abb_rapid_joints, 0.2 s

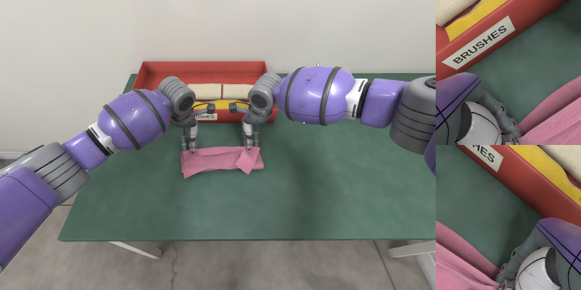R joints 96 27 -102 77 73 -63 52, 516 -101 29, -47 -3 -88, 88 6 -47, 0, tips 14 41 124, 22 50 126, 3 48 126, -12 47 121. L joints 71 23 -61 80 45 -87 49, 505 83 29, -47 -3 -88, -88 -5 47, 0, tips 15 -41 124, 22 -50 126, 5 -49 126, -13 -47 122. Torso joints 470. Base. Head 0 54. Camera 141 0 548, 59 0 -81, 0 -100 0
T_ROB_R: MoveAbsJ [96.5,27.5,-101.9,77.0,73.1,-63.2,51.9], vmax, fine, tool0;
T_ROB_R: g_MoveTo 0.0;
T_ROB_R: Set_thumb [14.0,40.6,123.6];
T_ROB_R: Set_index [21.7,50.1,125.6];
T_ROB_R: Set_middle [2.7,47.7,125.6];
T_ROB_R: Set_ring [-12.3,47.3,121.4];
T_ROB_L: MoveAbsJ [70.7,22.9,-60.6,79.7,45.2,-86.6,49.4], vmax, fine, tool0;
T_ROB_L: g_MoveTo 0.0;
T_ROB_L: Set_thumb [14.8,-40.8,124.2];
T_ROB_L: Set_index [22.1,-50.4,125.7];
T_ROB_L: Set_middle [4.8,-49.1,126.1];
T_ROB_L: Set_ring [-12.8,-46.8,121.8];
Set_torso [469.7];
Set_base [0.0,0.0,0.0];
Set_head [0.1,54.1];

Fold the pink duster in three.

T_ROB_R: MoveAbsJ [96.0,26.0,-101.4,73.4,75.4,-64.3,49.5], vmax, fine, tool0;
T_ROB_R: Set_thumb [20.7,76.6,102.8];
T_ROB_R: Set_index [18.2,27.0,113.6];
T_ROB_R: Set_middle [5.4,35.1,117.9];
T_ROB_L: MoveAbsJ [71.5,21.7,-60.4,76.3,46.6,-86.9,47.5], vmax, fine, tool0;
T_ROB_L: Set_thumb [20.5,-78.5,102.8];
T_ROB_L: Set_index [17.8,-25.6,112.6];
T_ROB_L: Set_middle [4.8,-36.7,118.4];
T_ROB_L: Set_ring [-12.8,-46.7,121.8];
Set_base [0.1,0.0,0.0];
Set_head [-0.1,54.1];
